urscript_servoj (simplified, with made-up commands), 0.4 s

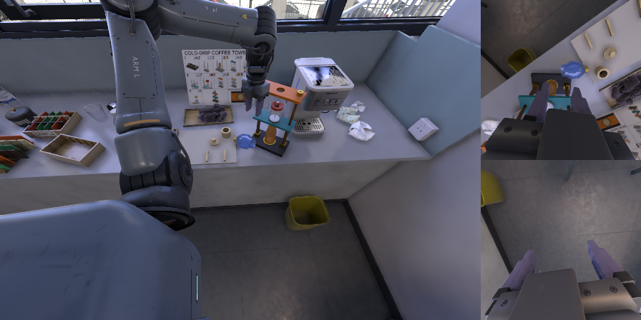R joints 17 0 3 83 -5 -100 3, 530 -256 947, 0 0 -100, 0 -100 0, 94. L joints 11 127 -24 104 -70 33 -41, 313 603 1295, 0 0 -100, -65 76 0, 41. Torso joints 594. Base. Head 81 55. Camera 172 71 1716, 9 57 -82, 99 -16 0
right: servoj([0.2983, -0.0044, 0.0493, 1.4528, -0.0950, -1.7518, 0.0478])
right: rq_move(0)
left: servoj([0.1840, 2.2218, -0.4120, 1.8182, -1.2244, 0.5705, -0.7180])
left: rq_move(144)
set_torso([0.594])
set_base([0.000, 0.000, 0.0000])
set_head([1.4089, 0.9590])

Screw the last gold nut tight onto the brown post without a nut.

right: servoj([0.2983, -0.0036, 0.0476, 1.4522, -0.0947, -1.7509, 0.0489])
left: servoj([0.5140, 2.2419, -0.8245, 1.9362, -1.1717, 0.4597, -0.5493])
set_base([0.000, 0.000, 0.0003])
set_head([1.4073, 0.9588])
